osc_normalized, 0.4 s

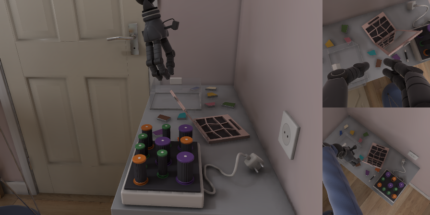R 841 74 181, 24 -13 -96, -45 -89 1, 36, tips 0 -30 177, 15 29 178, -15 29 178. Base. Camera 833 -799 441, -2 91 -41, 100 0 -3

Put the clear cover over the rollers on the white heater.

[0.117, 0.558, 0.022, 0.000, -0.016, 0.369, 0.53, 0.000, 0.000, 0.000, 0.000, 0.000, 0.000, 0.000, 0.000, 0.000, 0.000, 0.000, 0.000]
